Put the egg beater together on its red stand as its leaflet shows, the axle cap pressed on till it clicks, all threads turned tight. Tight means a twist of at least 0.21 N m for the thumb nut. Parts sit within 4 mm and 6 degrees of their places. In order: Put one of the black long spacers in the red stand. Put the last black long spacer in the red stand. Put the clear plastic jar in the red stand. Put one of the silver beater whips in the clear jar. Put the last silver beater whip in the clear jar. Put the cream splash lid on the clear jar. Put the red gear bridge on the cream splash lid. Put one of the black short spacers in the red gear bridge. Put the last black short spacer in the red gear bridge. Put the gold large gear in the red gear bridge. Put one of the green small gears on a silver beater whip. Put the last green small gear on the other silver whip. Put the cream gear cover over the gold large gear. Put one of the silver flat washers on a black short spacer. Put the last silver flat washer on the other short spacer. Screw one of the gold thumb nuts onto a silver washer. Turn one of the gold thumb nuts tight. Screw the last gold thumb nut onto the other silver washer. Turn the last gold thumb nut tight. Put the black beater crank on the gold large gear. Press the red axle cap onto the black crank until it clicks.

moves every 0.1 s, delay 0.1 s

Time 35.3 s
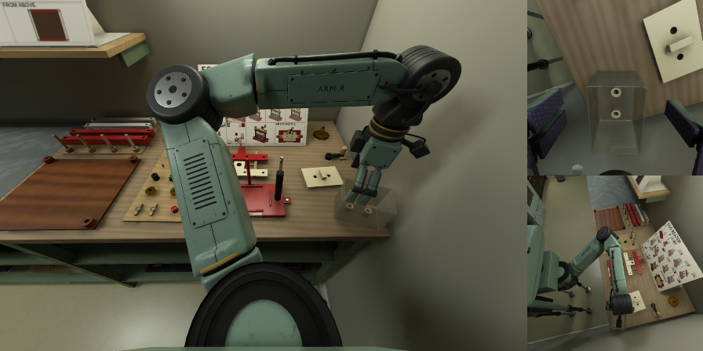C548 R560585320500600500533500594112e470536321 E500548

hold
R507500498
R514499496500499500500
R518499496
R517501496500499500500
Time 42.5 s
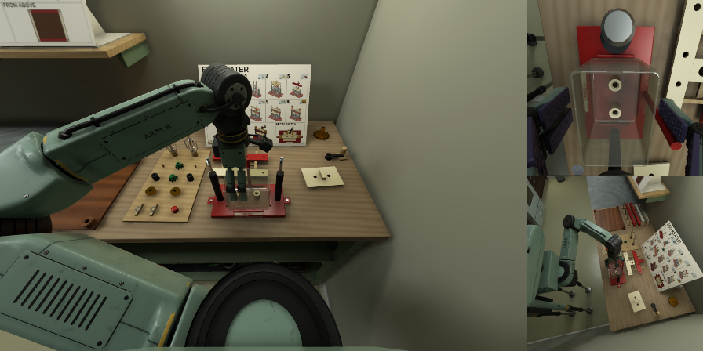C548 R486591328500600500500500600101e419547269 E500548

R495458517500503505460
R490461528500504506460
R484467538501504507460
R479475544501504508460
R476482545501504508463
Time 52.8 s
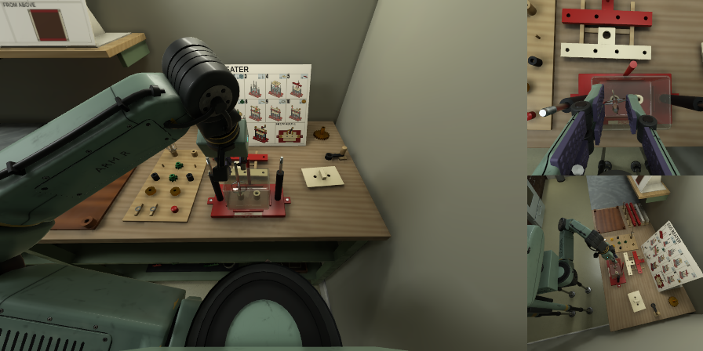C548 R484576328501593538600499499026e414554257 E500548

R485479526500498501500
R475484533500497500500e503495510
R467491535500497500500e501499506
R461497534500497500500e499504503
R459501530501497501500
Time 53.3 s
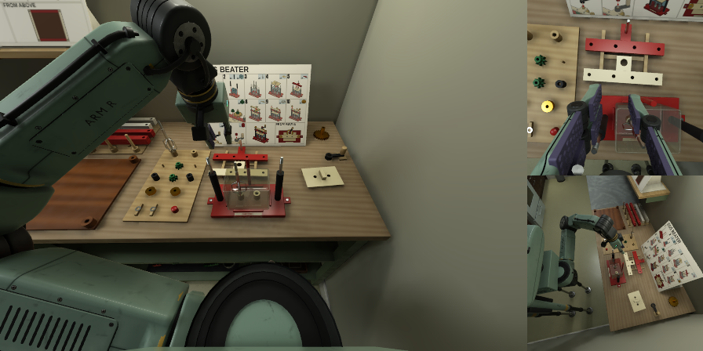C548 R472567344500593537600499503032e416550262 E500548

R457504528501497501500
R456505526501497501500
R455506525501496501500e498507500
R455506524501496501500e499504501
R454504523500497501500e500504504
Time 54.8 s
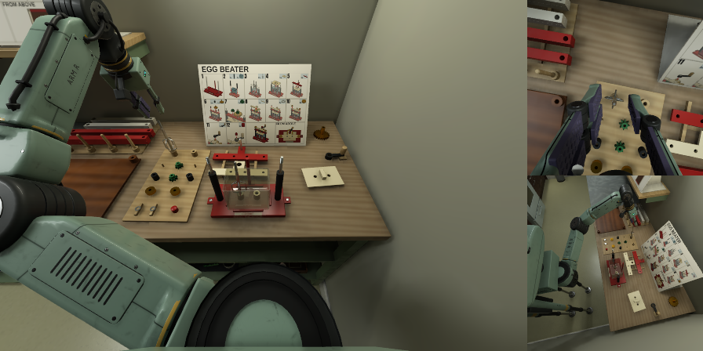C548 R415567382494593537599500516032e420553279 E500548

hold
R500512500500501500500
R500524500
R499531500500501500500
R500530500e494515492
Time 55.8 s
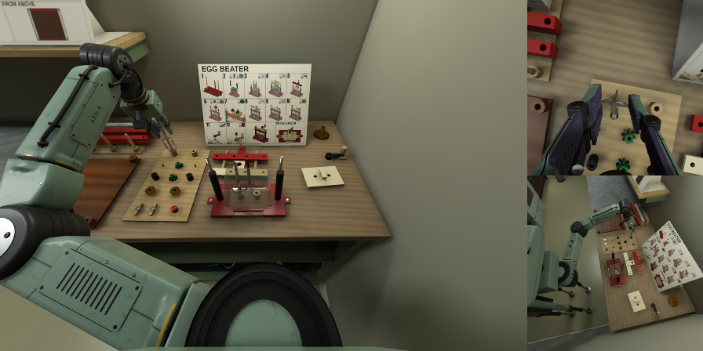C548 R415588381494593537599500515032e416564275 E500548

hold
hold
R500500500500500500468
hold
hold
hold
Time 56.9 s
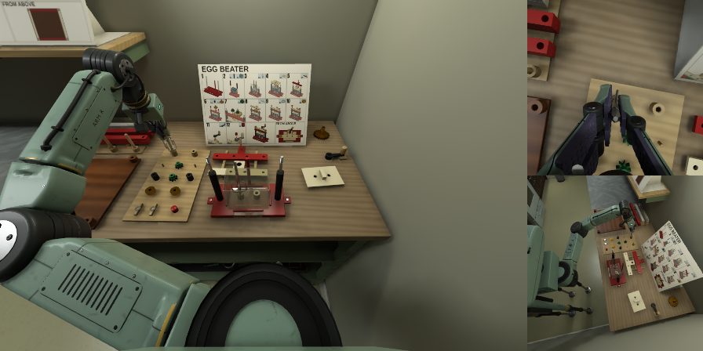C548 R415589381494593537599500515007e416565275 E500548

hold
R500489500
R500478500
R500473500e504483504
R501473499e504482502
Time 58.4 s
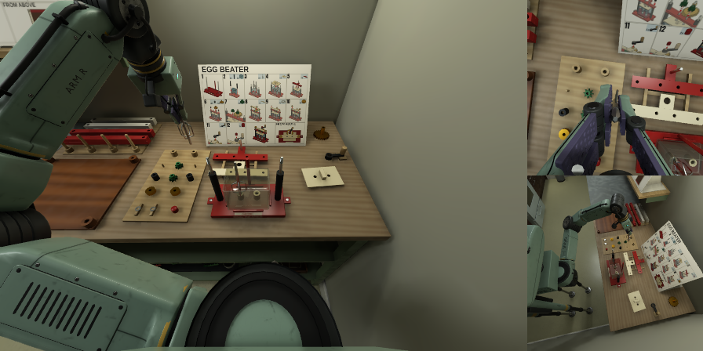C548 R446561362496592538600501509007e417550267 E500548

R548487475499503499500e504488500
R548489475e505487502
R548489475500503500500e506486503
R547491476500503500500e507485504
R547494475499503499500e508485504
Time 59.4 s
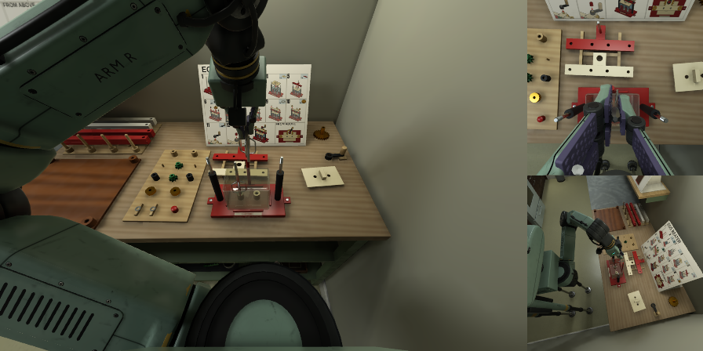C548 R494556333500592538600501499007e423537268 E500548

R504535489499501499500e491515494
R501539496e492516495
R500537499
R500531500
R500518500
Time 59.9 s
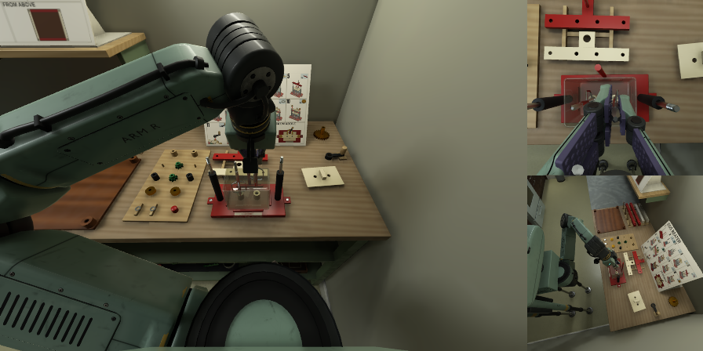C548 R497574328500593537600500498007e419544266 E500548

hold
hold
hold
R500502500
R500505500
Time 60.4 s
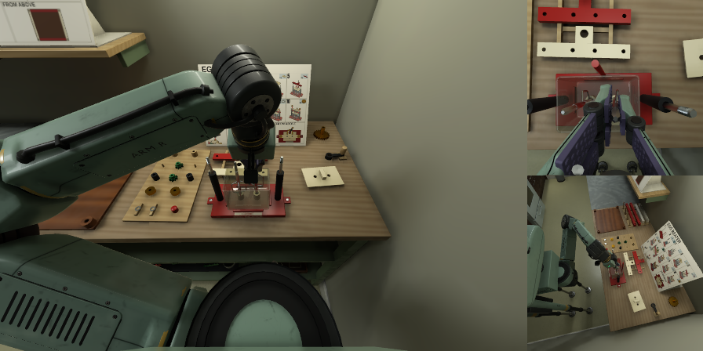C548 R497579328501593537600500498007e418546266 E500548

R500506500
R500506500
R500504500
hold
hold
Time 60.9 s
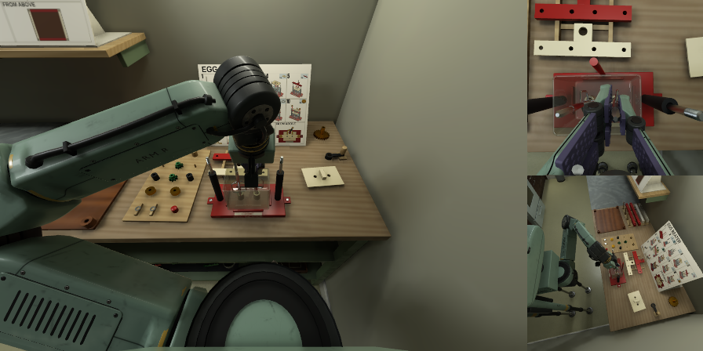C548 R497582328501593537600500498007e418548266 E500548

hold
R500506500
R500512500
R500512500
R500508500
R500504500
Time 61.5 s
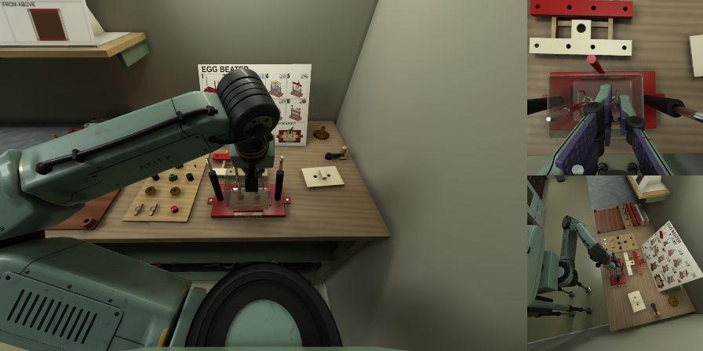C548 R497585328501593537600500498007e417549266 E500548

hold
hold
R500500500500500500519
hold
hold
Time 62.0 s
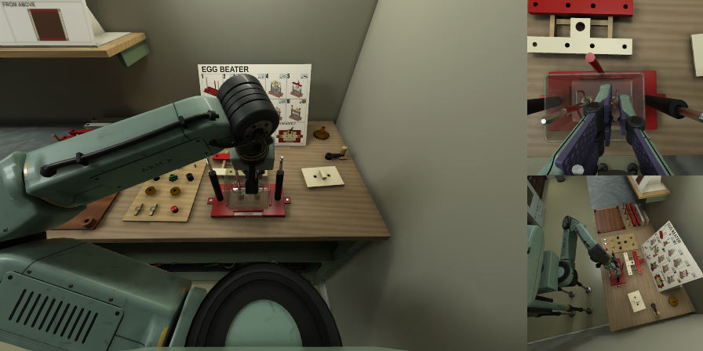C548 R497587328501593537600500498009e417550266 E500548

hold
hold
hold
R500498500
R500489500e502493499
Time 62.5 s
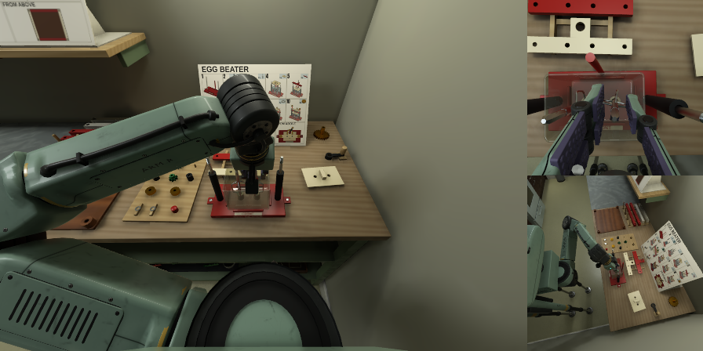C548 R497587328501593537600500498026e417550266 E500548

R500478500e503488498
R500472499e504487499
R500470499500499500540e505486500
R501468499499495499540e508481500
R502466499498490498540e511475500
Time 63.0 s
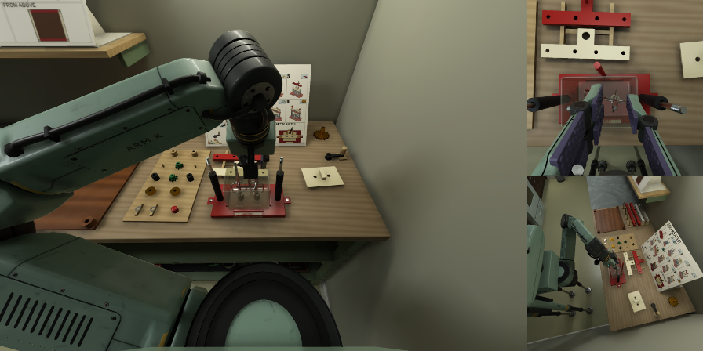C548 R497574328500593537600500500031e419545266 E500548

R507469502498486497540e515474508
R513473506497483497540e517477522
R519481512497482497540e521480530
R524487517497481496540e524483535
R526494518497482496540e524486535
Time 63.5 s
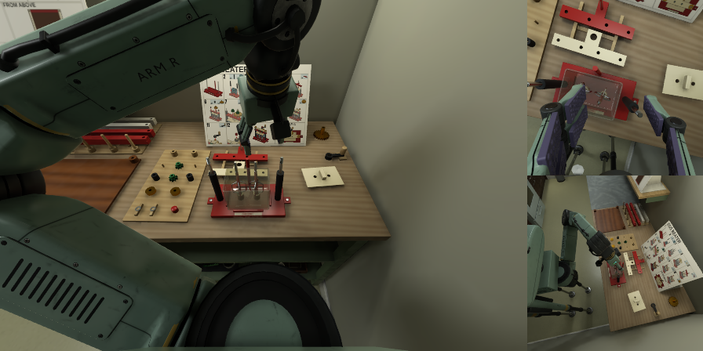C548 R503559331496595532596495528073e427532273 E500548

R527499519497482497537e524492538
R526503519497482497500e524500540
R527506519497482496500e524502537
R527510518498482496500e523505535
R526512516498482497500e523504530
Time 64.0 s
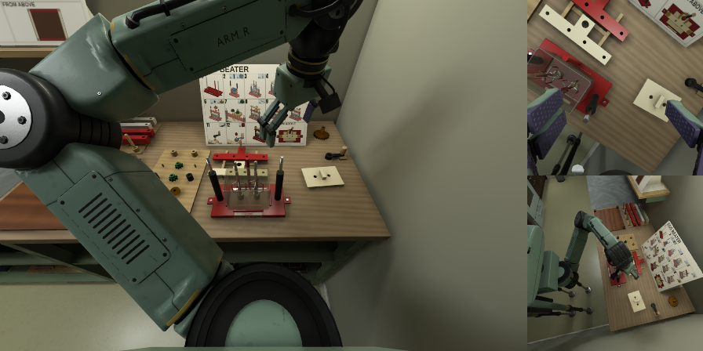C548 R518560341492597523580492560115e441528294 E500548

R526515516497482496500e522504526
R524517515497482496500e520509527
R524519513498482496500e519510525
R523521512498482496500
R522523510497482496500
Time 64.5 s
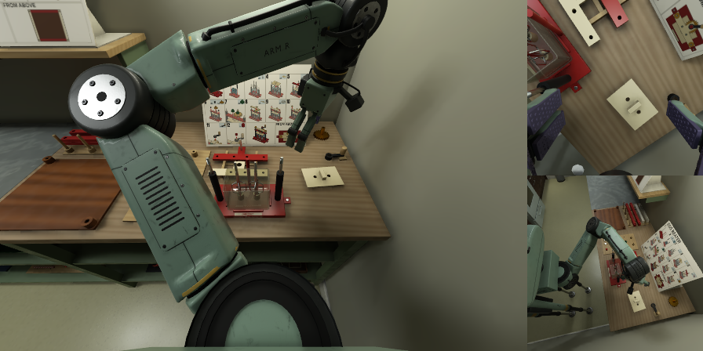C548 R531569349492599515554492583114e453532309 E500548

R521524509497482496500
R520527507497482496500
R518527505497482496500
R516528503497482496500
R515529502498483496500e506507507
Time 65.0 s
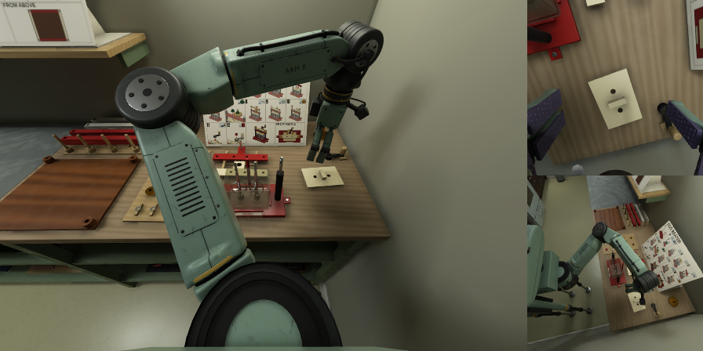C548 R542583352495600506522495597114e462535316 E500548

R513530500498483496500e504507506
R512531498497483496500e503510507
R509531497498486497500e501511506
R507529496499491498500e499511505
R504517497499496498500e499507503
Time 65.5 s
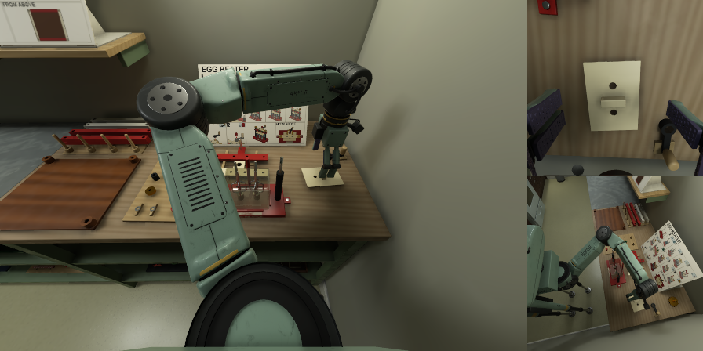C548 R548600352499600501493499600114e464540320 E500548

hold
R499500500500500500500
hold
hold
hold
R501514501
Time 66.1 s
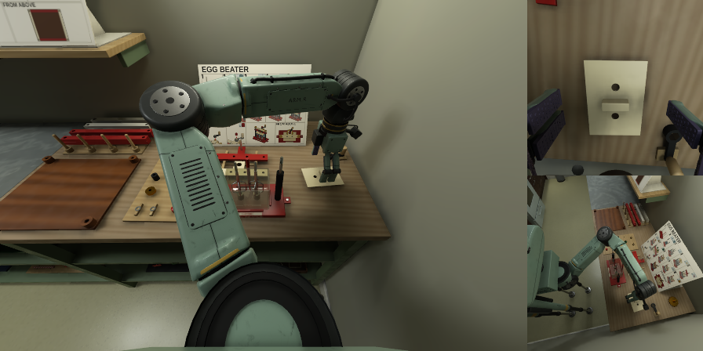C548 R549603351500600500491500600114e464541321 E500548

R501528501
R501529500
R501522500
R500511500
hold
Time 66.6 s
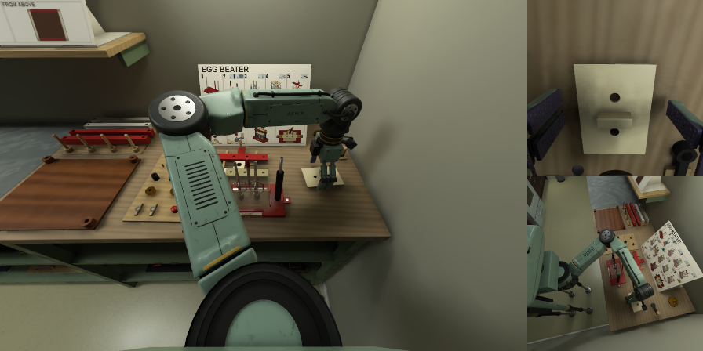C548 R549613351500600500491500600114e464547323 E500548

hold
R500499500500500500461
hold
hold
hold
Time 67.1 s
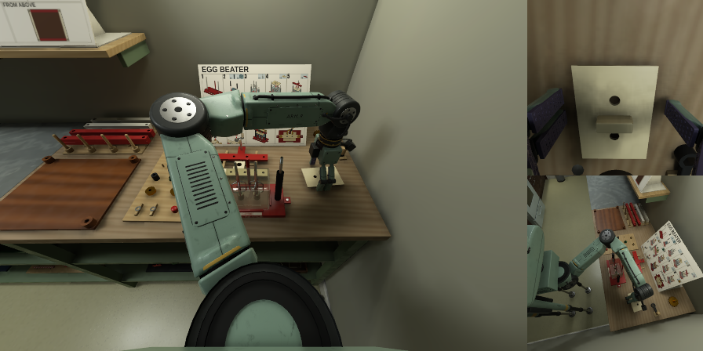C548 R549614351500600500491500600108e464547323 E500548

hold
hold
hold
hold
hold
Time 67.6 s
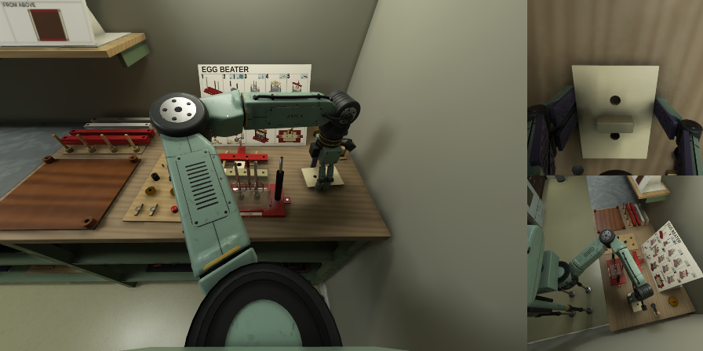C548 R549614351500600500491500600088e464547323 E500548

hold
R500496500
R498490500
R490478502500501500500e493489492
R480466505e486485486
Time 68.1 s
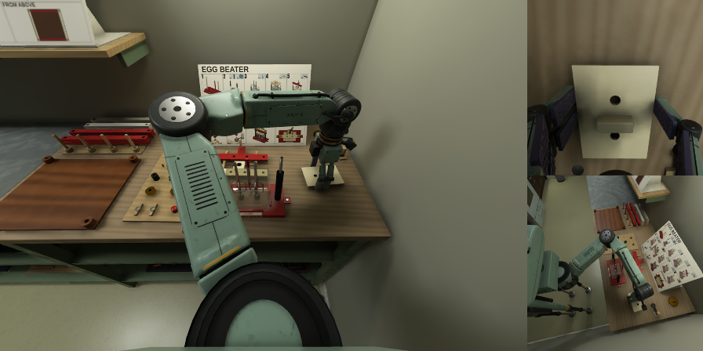C548 R549612351500600500491500600088e464546323 E500548

R472460506500501500500e481485482
R467459505500501500500e479486480
R464461503500501500500e479487479
R462461501500502500500e478488477
R461463498
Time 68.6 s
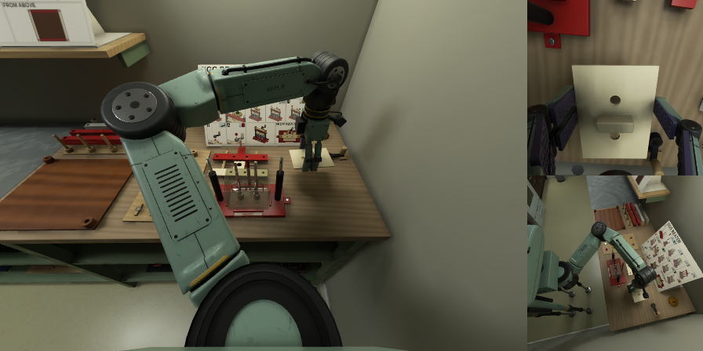C548 R534592354500600501493500600088e453539313 E500548

R460463496499501501500
R460466493499501501500
R459466491500502501500
R458469486
R459473481499501501500e479496469
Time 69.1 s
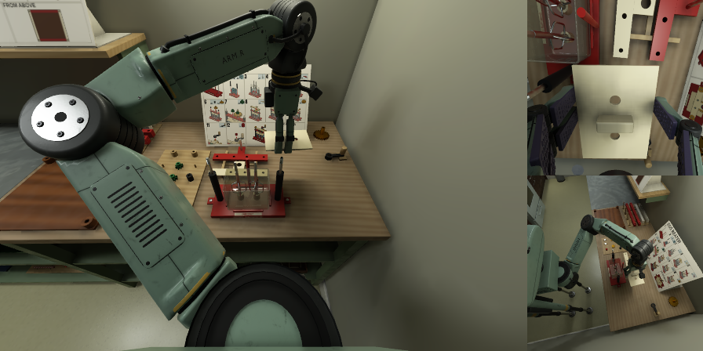C548 R512573351500600501496499600088e441535300 E500548

R459478474499501501500e478498465
R461485469499502501500e477502464
R466496464
R473506462499501500500
R482515470
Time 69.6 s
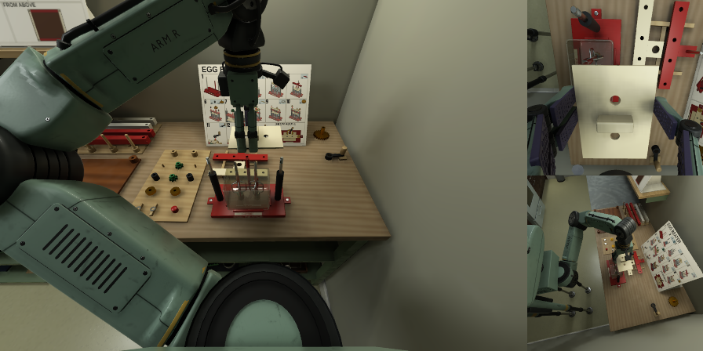C548 R491563337500600501499499600088e429536281 E500548

R490519481e488508478
R497514492e496500487
R500505497
hold
hold
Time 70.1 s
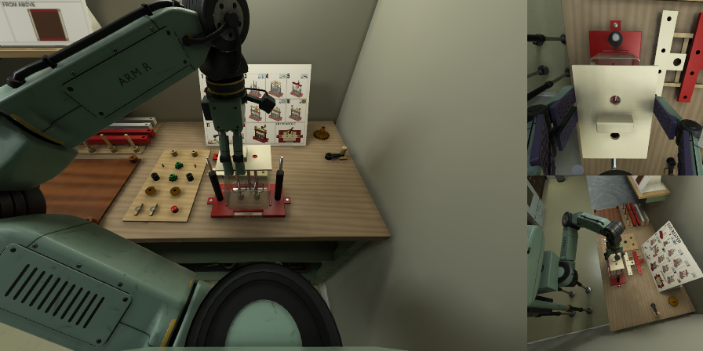C548 R486569328500600500499500600088e423539271 E500548

R500502500
R500505500
R500508500
R500509500500501500500
R500506500
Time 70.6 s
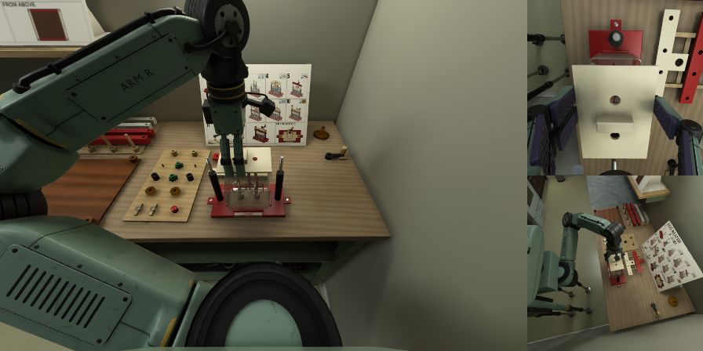C548 R486571328500600500499500600088e422540271 E500548

R500502500500500500500
hold
hold
R500515500
R500530500
R500533500
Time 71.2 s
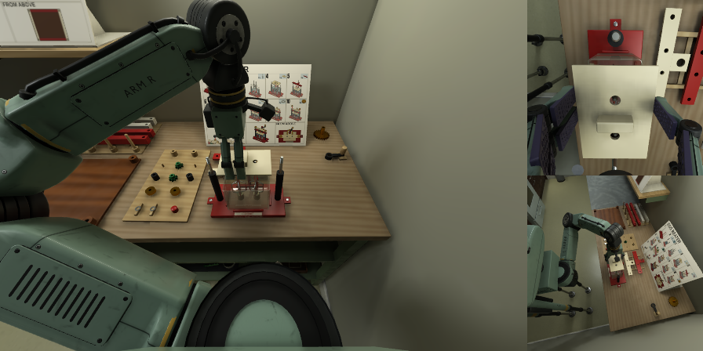C548 R486575328500600500500500600088e421542272 E500548

R500527500
R500519500
R500512500
hold
R500501500
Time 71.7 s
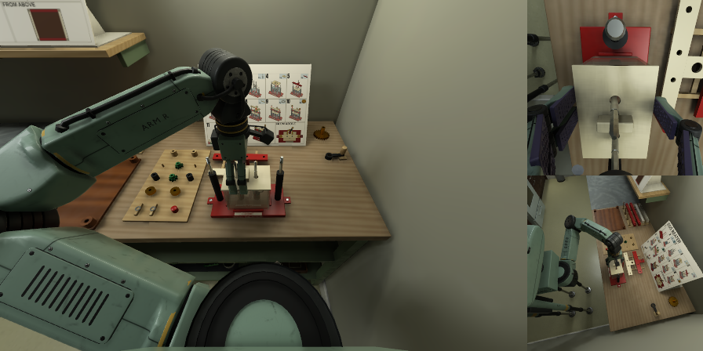C548 R486588328500600500500500600088e419549271 E500548

R500500500
hold
R500500500500500500517
hold
hold
hold
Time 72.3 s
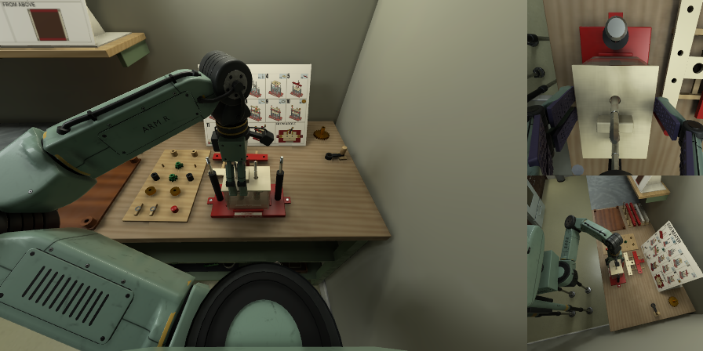C548 R486588328500600500500500600095e419549271 E500548

hold
hold
R500498500
R500487500
R500474500500501500460
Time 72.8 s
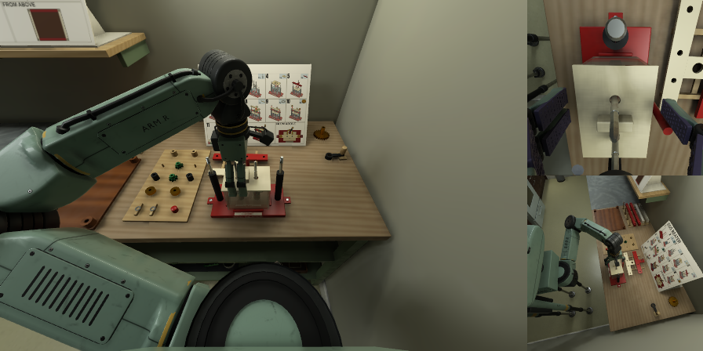C548 R486587328500600500500500600105e419549271 E500548

R499467500500506500460e506485501
R498467501500511500460
R496468504500515500460
R494470508500518500460e507489506
R494475516499519500467e509484506
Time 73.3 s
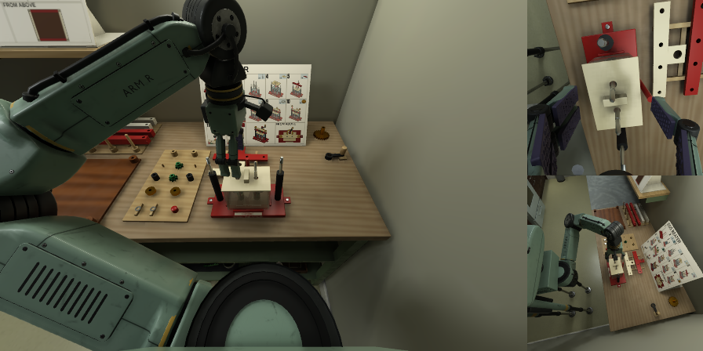C548 R485570329500600500518500598081e421543273 E500548

R495480523500519500500e510489514
R498488529500519501500
R500496531500519501500
R502502533500520500500e511497521
R503505533501519500500e512494517
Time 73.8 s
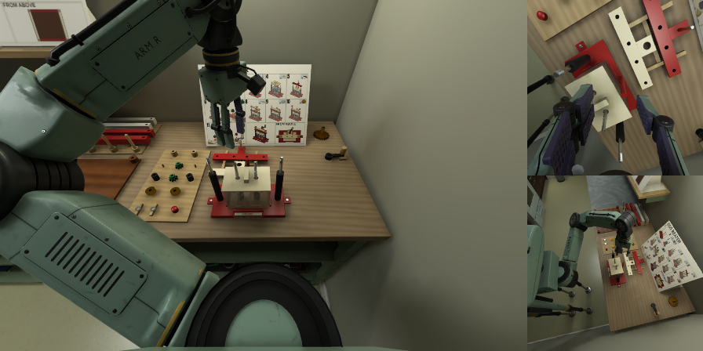C548 R483563343500600499552501586052e427540282 E500548

R503507532501519500500e511501521
R504509532501519500500
R503511532501519500500
R503512531501519500500e511509523
R503514530501519500500e511500515
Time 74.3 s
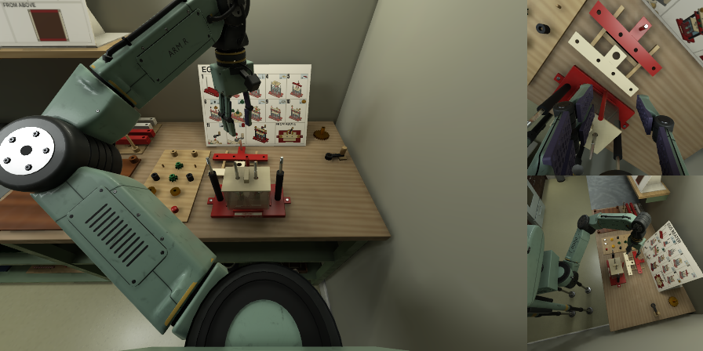C548 R485567360500600499578500562052e433542294 E500548

R503516530501520500500e511499514
R501517529501519501500e510506516
R499519528501519500500e508512517
R497521527501519500500
R496523525501519500500
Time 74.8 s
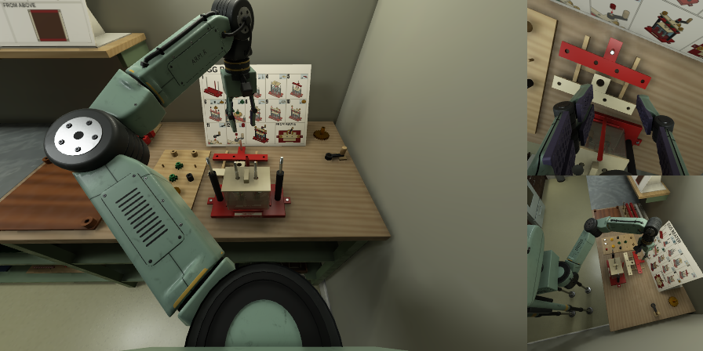C548 R486576375500600499595500530052e439545304 E500548

R494525522501519500500
R491527519501519500500e501509505
R490526513501515500500e498502498
R490524508501510500500e495504496
R493515504501505500500
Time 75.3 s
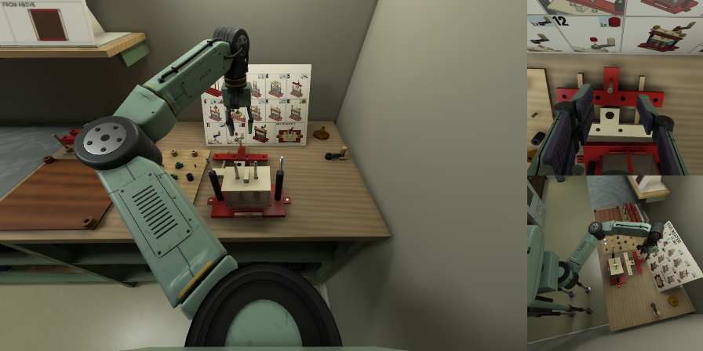C548 R482589385500600500600500499052e441550308 E500548

hold
R500500500
hold
R500503500
R500515500
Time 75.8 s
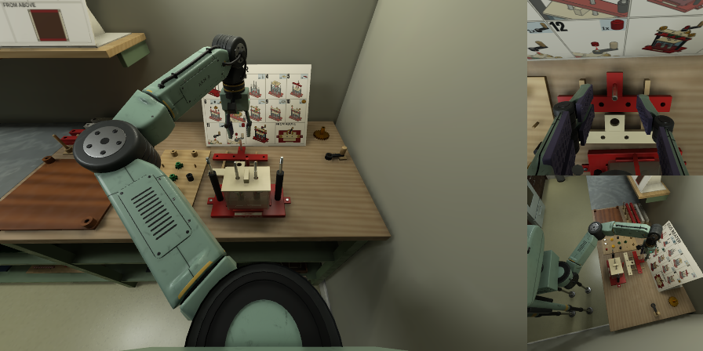C548 R481592386500600500600500496052e440552308 E500548

R500528500
R500534500
R500533500e494514498
R500528500
R500520500
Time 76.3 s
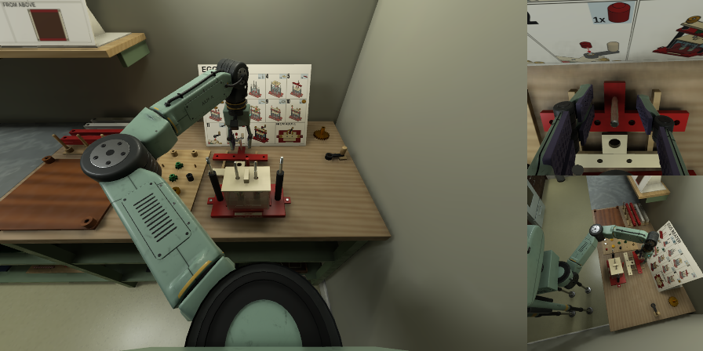C548 R481607386500600500600500496052e437559308 E500548

R500511500
hold
hold
R500500500500500500463
hold
hold
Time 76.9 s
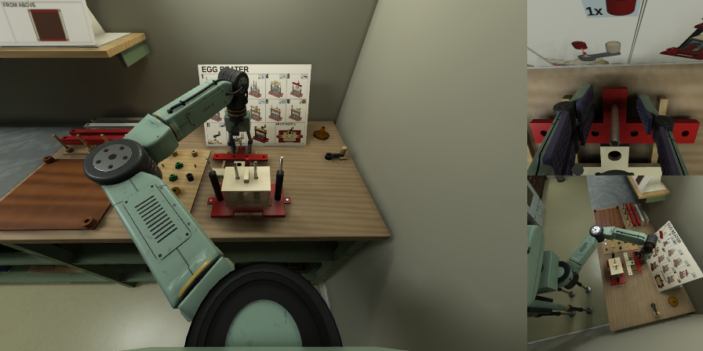C548 R481611386500600500600500496052e436561308 E500548

hold
hold
hold
hold
hold
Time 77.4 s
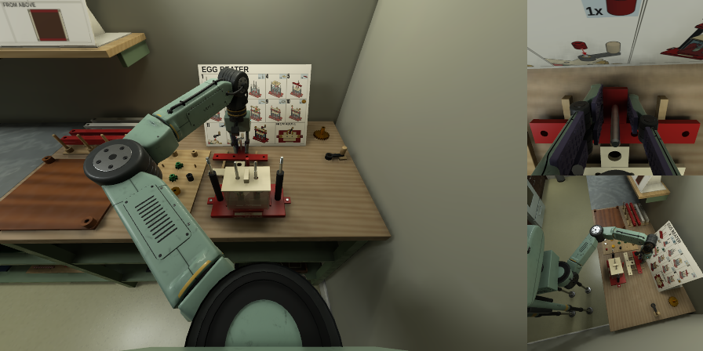C548 R481611386500600500600500496028e436561308 E500548

hold
hold
R500496500
R501490499
R502476491
